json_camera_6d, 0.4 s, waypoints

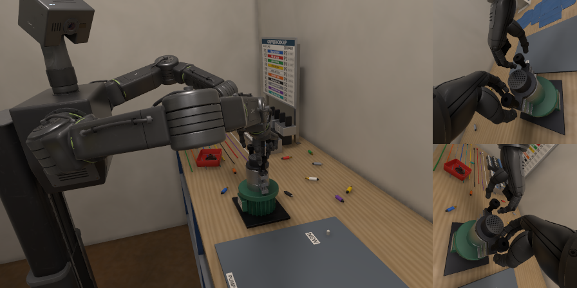R 141 44 881, 9 93 35, 46 -35 82, 36, tips 11 15 104, 20 63 105, 5 65 105, -8 34 52, -18 33 46. L 118 7 982, 8 92 38, -85 -14 52, 37, tips 13 -14 104, 19 -65 105, 5 -64 105, -8 -34 52, -18 -32 47. Base. Camera 604, -9 -92 -37
{"right": {"position": [0.141, 0.044, 0.881], "rotation": [-0.885, -0.084, 0.458, 0.457, -0.351, 0.817], "gripper": 0.036, "thumb": [0.011, 0.015, 0.104], "index": [0.020, 0.063, 0.105], "middle": [0.005, 0.065, 0.105], "ring": [-0.008, 0.034, 0.052], "little": [-0.018, 0.033, 0.046]}, "left": {"position": [0.118, 0.007, 0.982], "rotation": [-0.529, 0.360, -0.769, -0.845, -0.141, 0.515], "gripper": 0.037, "thumb": [0.013, -0.014, 0.104], "index": [0.019, -0.065, 0.105], "middle": [0.005, -0.064, 0.105], "ring": [-0.008, -0.034, 0.052], "little": [-0.018, -0.032, 0.047]}, "base": [0.000, 0.000, 0.000]}

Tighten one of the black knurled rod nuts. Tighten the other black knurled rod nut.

{"right": {"position": [0.142, 0.044, 0.881], "rotation": [-0.877, 0.248, -0.411, -0.472, -0.285, 0.834], "gripper": 0.020, "thumb": [0.013, 0.023, 0.104], "index": [0.020, 0.056, 0.105], "middle": [0.005, 0.056, 0.105], "ring": [-0.008, 0.034, 0.055], "little": [-0.018, 0.032, 0.050]}, "left": {"position": [0.118, 0.006, 0.982], "rotation": [0.381, 0.308, -0.872, -0.920, 0.220, -0.324], "gripper": 0.023, "thumb": [0.013, -0.020, 0.104], "index": [0.019, -0.058, 0.105], "middle": [0.005, -0.058, 0.105], "ring": [-0.008, -0.034, 0.055], "little": [-0.018, -0.032, 0.051]}, "base": [0.000, 0.000, 0.000]}
